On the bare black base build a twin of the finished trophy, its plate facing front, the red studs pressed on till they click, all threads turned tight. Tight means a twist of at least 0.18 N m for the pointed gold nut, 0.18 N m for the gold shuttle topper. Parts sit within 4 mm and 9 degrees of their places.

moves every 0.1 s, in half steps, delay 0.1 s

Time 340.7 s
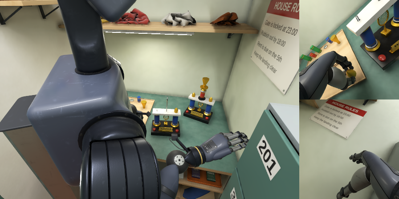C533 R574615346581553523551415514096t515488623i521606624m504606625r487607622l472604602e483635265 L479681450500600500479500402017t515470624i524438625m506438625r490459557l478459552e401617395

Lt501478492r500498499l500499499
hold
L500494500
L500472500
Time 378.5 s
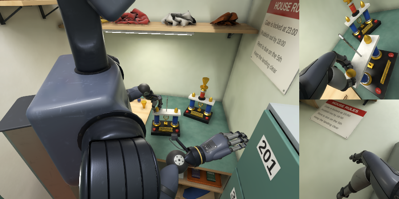C533 R573615346581553523552415514096t515488623i521606624m504606625r487607622l472604602e482635265 L509657460501600500454500411025t516473624i524434625m506433625r490458561l479460556e424628410

L503500497499388502500i500499500e616546462
L503500497501388503500r500500502l500500502e613528487
L503498499501416503500
L503498499501460503500r500501502
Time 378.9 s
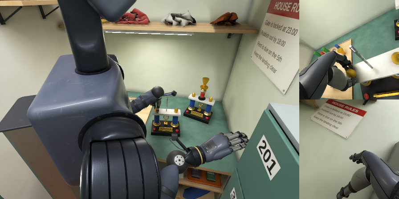C533 R574615346581554523552416514096t515488623i521606624m504606625r487607622l472604602e482635265 L510657460501600500527500404025t516474624i524433625m506433625r490458563l478460558e446636404

Ll501500501
hold
Li500499500r500501502
L500500500500504500500t499496500i500503500m500503500
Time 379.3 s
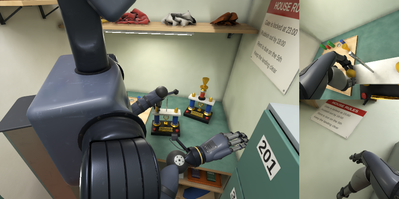C533 R573615346581553523551415514096t515488623i521606624m504606625r487607622l472604602e482635265 L509657460500600500531500405025t516474624i524433625m506433625r490459565l479460559e448636403

L501500498500510500500
L500500500500524500500t500501500i500503500
L500500500500542500500t500497499i500499500r500500499
L498500499498564499500t501489497i499502499m500503498r500500497l500500498e422478533
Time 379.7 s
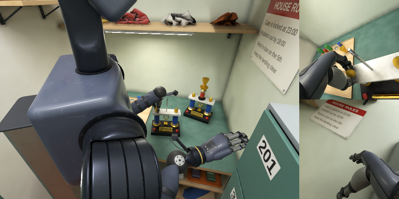C533 R574615346581554523552416514096t515488623i521606624m504606625r487607622l472604602e482635265 L510657460500600500514500401022t515472624i524435625m506436625r490460566l479460559e442635405

L499500502498586499500t501490497
L499500502500600500500t500490497i499503499m500504498r500500497l500500497
L499498502501604498500t500487497i500505499m500505499r500500497e390426576
L502498501501604498500t500483495i499507498m500507498l501499498
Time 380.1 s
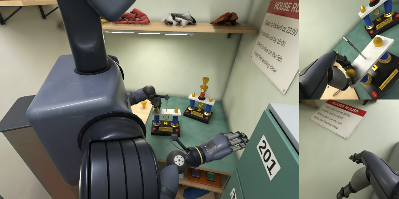C533 R573615346581553523551415514096t515488623i521606624m504606625r487607622l472604602e482635265 L509657460499600500446500416018t516469623i523435625m506436624r490460562l479460556e420624418

L502500501499602497500t500480494i499509498m500509497r500500497l501499498
L502500501498600499500t501480492m500509496l500499498
L502498501498596499500t501478492i499510497m500511496r500500497l500500498
L502500501498592499500t500482494i499508498m500510497l500500498
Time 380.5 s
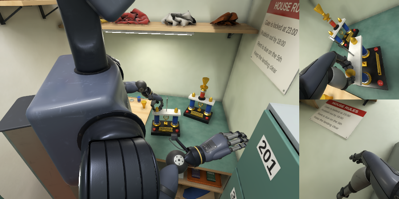C533 R573615346581553523551415514096t515488623i521606624m504606625r487607622l472604602e482635265 L509657460499600500403499475017t516468624i524437625m506436624r491460559l479459553e408599441

L503500499498586499500t500484495i499507498m500509497r499499498l500499498e524394589
L501500498498580499500t500486496i499505499m500506498
L500500500498582499500t500488496i499503499m500505498r500499499l500499499
L503500499500586500500t500490497m500504498r500499499
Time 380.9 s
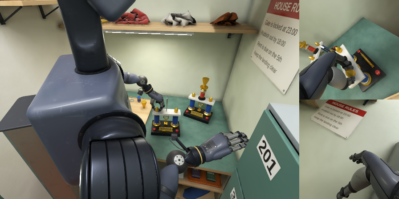C533 R573615346581553523551415514096t515488623i521606624m504606625r487607622l472604602e482635265 L509657460499600500407499537017t516469624i524437625m506437625r490459557l478458551e416582457

L503500499498590499500t499492498i499502499m500503499
L501498498498596499500t499490497m500504499r500499499
L501498498498580499500t499488497i499504499r500499499
L503498499498542499500t499487496m500505498
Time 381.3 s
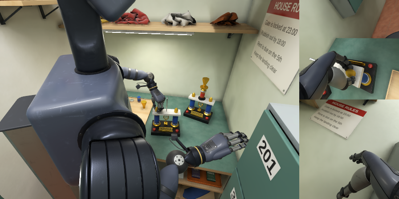C533 R574615346581554523552416514096t515488623i521606624m504606625r487607622l472604602e482635265 L509657460500600500448500585018t516469624i523436625m506437625r490458556l478458551e429584462

Lm500506498
hold
Lt498488497
L502498496500498500500t499494498i500503499m500503499
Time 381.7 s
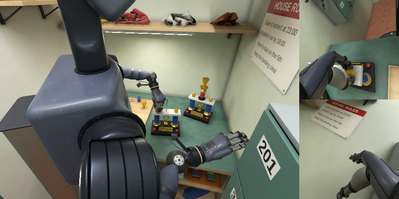C533 R573615346581553523551415514096t515488623i521606624m504606625r487607622l472604602e482635265 L509657460500600500453500588017t516469624i523436625m506437625r490457556l478458551e430585462

L502498496502492501500t500499500i500501500m500501500
L502500496502472501500t500501500i500498500m500498500e477498492
L501500498500440500500t500501500i500497500m500497500e448510475
L499500497500414500500
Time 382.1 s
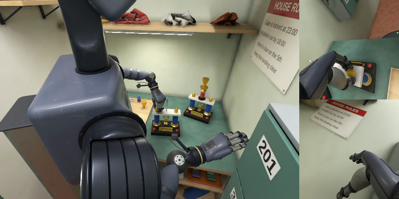C533 R574615346581554523552416514096t515488623i521606624m504606625r487607622l472604602e482635265 L510657460500600500433500575023t515472624i524434625m506435625r490457556l478458551e424586460

L496500498500404500500i500501500m500499500e429504462
L499498497500404500500i500501500e434542438
L501500498500404500500e445578416
L503500499500404500500t500501500m500499500r500501502l500501501e463588411
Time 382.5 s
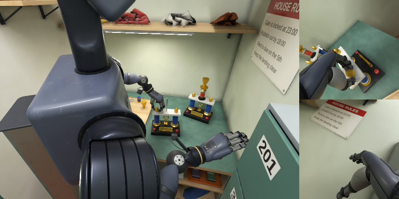C533 R573615346581553523551415514096t515488623i521606624m504606625r487607622l472604602e482635265 L509657460499600499401499513022t516472624i524434625m506434625r490457556l478458551e411594447

L502500501503404499500
L502498501503400499500l500500501e510610389
L502500501502394501500i500499500r500500502l500500501
L503500499502390501500r500501504l500500503
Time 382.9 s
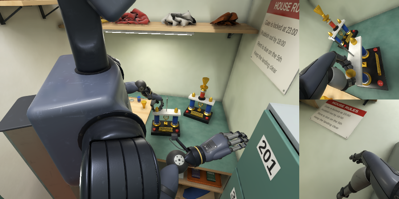C533 R573615346581553523551415514096t515488623i521606624m504606625r487607622l472604602e482635265 L509657460500600499418500443024t515473624i524434625m506433625r490458558l478459552e412616425

L503500499502388501500r500501504
L503498499502386501500r500501504l501503503
L503500499501386503500l501502503e623558436
L503500497499388502500r500500502e618536476
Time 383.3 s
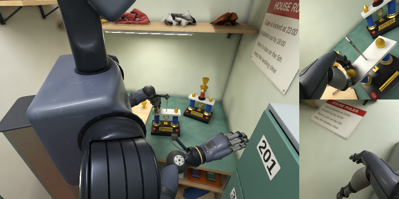C533 R574615346581553523552416514096t515488623i521606624m504606625r487607622l472604602e482635265 L509657460501600500488500401024t515473624i524434625m506433625r490460563l479461556e434633405

L503498499499406502500t500501500m501500500r500500502l500500502e597518499
L501498498501448503500
Ll500500502
Lr500500501
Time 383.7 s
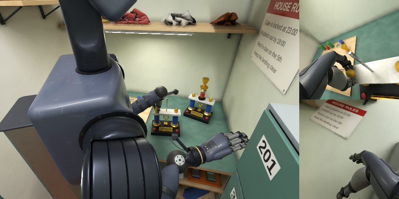C533 R574615346581554523552416514096t515488623i521606624m504606625r487607622l472604602e482635265 L510657460500600500531500405025t515474624i524434625m507433625r490460565l478461559e447635405

L500500500
L502500501t500498500i500501500m500501500
L502500501500506500500t500493499m500503499l500500499
L500500500500518500500t500499500i500500501m500501500l501500500
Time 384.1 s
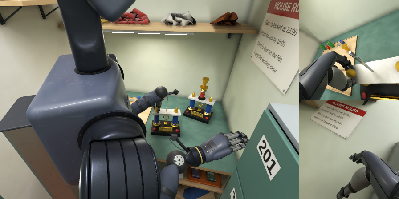C533 R574615346581554523552416514096t515488623i521606624m504606625r487607622l472604602e482635265 L510657460500600500529500404022t515472624i524434625m507434625r490460566l478461559e447635405

L498500499500536500500t500496499i500501500m500502500
L497500501500558500500t501486496i499506498m499507498r500500498l500500498e430482530
L499500502500582500500t502475491i498512496m499511495r500500497l500500497
L499500502500596500500t501475491m499511495
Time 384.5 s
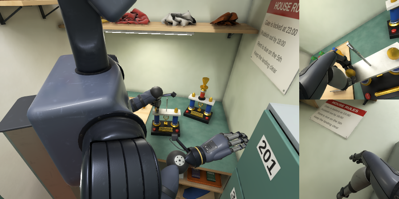C533 R574615346581553523552416514096t515488623i521606624m504606625r487607622l472604602e482635265 L510657460499600500488500401017t517469624i523437624m506436624r490460564l479461557e433631411

L498498504500602500500m500511496r500500497l501499497e389428571
L498498504498604499500t500478492r500500497
L499498502499604497500t500480493i499508498m500509497l501499498
L499498502499602497500t499482494i500506498m500508497r500500497l500500498
